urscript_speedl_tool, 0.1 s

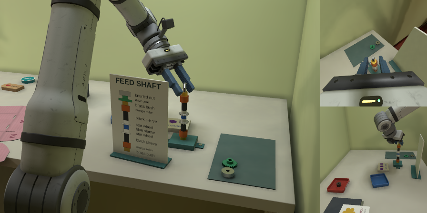R 61 324 900, 50 64 -58, -76 0 -65, 31. Camera 483, 0 38 92, 100 0 0

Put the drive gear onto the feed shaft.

speedl(in_tool([0.000, 0.000, 0.000, 0.00, 0.00, 0.00]), a=5)
rq_move(171)
